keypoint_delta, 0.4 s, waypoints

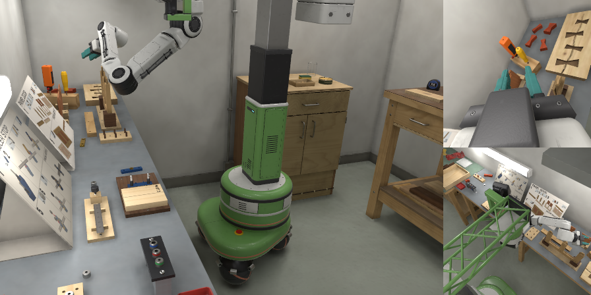R -654 327 1930, -80 47 37, 55 32 77, 34. Base. Camera 622, 1 38 92, 100 -4 0

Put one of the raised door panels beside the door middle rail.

R434496424554579499578573479 B500500500
